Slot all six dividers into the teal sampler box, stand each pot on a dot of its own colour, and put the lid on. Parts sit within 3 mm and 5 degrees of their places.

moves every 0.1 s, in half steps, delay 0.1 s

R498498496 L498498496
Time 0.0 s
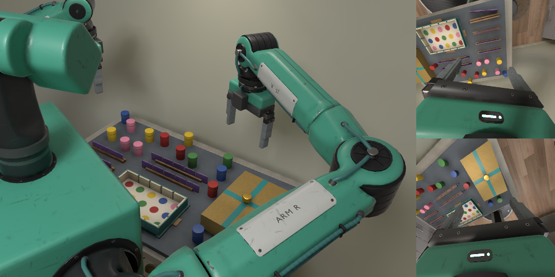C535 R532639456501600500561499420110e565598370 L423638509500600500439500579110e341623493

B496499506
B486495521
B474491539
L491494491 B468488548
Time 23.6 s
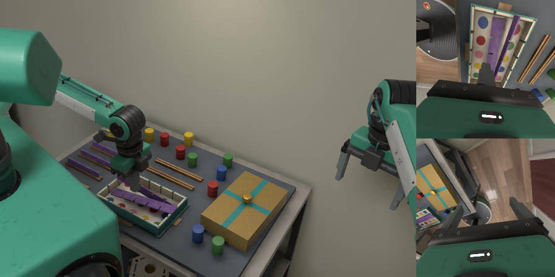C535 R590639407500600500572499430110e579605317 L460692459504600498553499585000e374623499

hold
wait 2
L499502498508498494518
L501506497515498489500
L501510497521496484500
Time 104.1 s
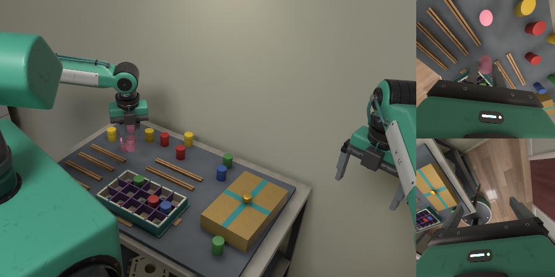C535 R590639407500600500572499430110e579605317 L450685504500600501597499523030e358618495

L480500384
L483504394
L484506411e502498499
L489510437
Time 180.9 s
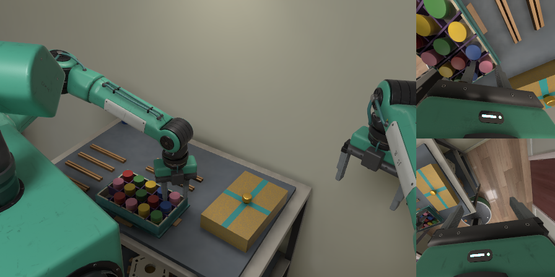C535 R590639407500600500572499430110e578606317 L488699462500600501597500523046e405624499

L467462563500494500500e443480506
Re500500504 L454482589500492500500e428494506
L450494597500492500500e429502503
L451496601500492500500e428498502
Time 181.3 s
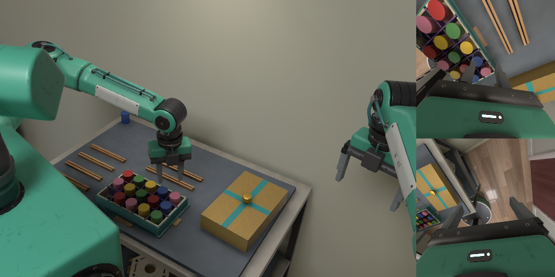C535 R590640407500600499572499430110e578607318 L482691473500600501596500526046e394620500

L449502600500490500500e436504498
L451498601500490500500e444506497
L451498601500490500500e452502495
L450500599500492500500
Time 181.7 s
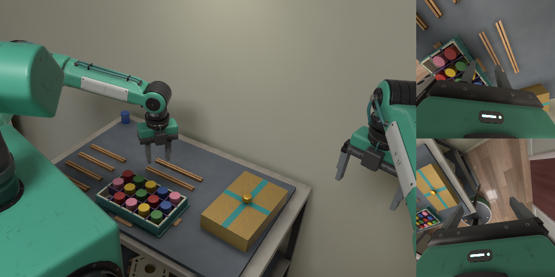C535 R590639407500600500572499430110e578607318 L472691494500600500594500533046e380620500

L450498599502492499500
L451496601502490499500
L449498600503490501500
L450498599501490502500e483500497
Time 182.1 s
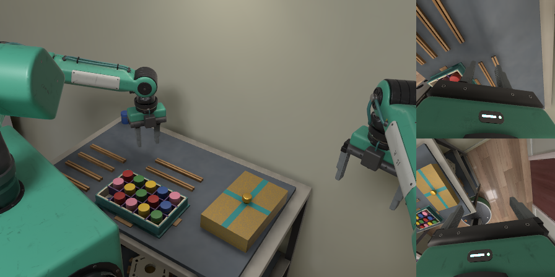C535 R590639407500600500572499430110e578607318 L462691515500600500592500539046e370621498

L450498599500490500500e493498499
L452498598502492499500e498502501
L450500599503492501500e504504500
L450498599503490501500e512504503
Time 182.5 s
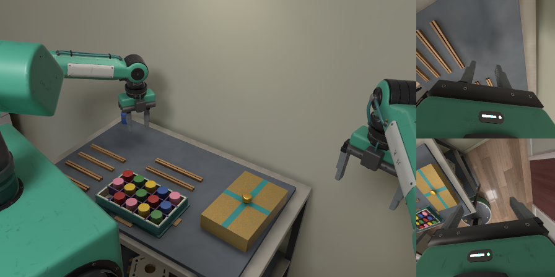C535 R590639407500600499572499430110e579606317 L451691536500600500589500545046e367621497

L450498599502490499500e520508506
L452496598502490499500e527506506
L453500596502490499500e537510510
L460508582503492501500e541512508
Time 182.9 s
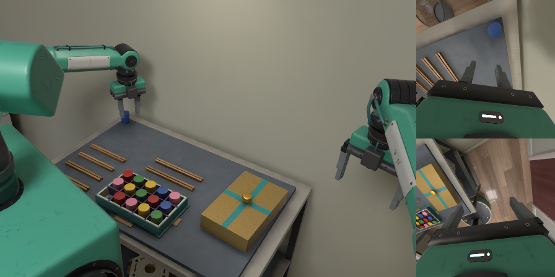C535 R590639407501600500572499430110e578607318 L440691560500600500586500552046e371622498

L470516560
L483518534503498501500
L491516515
hold
